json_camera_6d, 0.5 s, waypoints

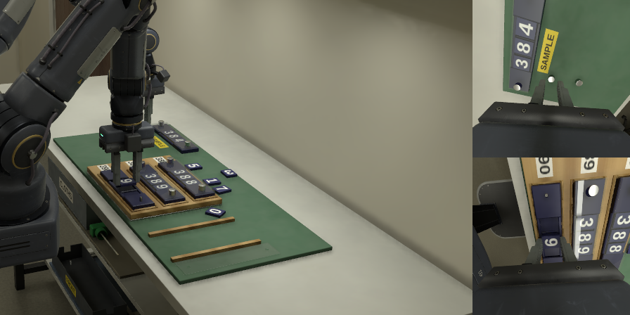R -243 45 1689, -6 93 36, 87 -13 47, 35. L -254 -100 2057, -6 93 36, -78 19 -60, 24. Base. Camera 726, 6 -93 -36
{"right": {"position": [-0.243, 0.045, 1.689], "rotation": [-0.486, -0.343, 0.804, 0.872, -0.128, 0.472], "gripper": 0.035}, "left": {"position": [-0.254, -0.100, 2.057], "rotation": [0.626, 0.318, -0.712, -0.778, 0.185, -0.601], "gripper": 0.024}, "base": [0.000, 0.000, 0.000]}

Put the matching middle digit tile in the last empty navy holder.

{"right": {"position": [-0.244, 0.056, 1.692], "rotation": [-0.485, -0.342, 0.805, 0.873, -0.128, 0.471], "gripper": 0.000}, "left": {"position": [-0.253, -0.100, 2.057], "rotation": [0.626, 0.319, -0.712, -0.778, 0.185, -0.601], "gripper": 0.024}, "base": [0.000, 0.000, 0.000]}
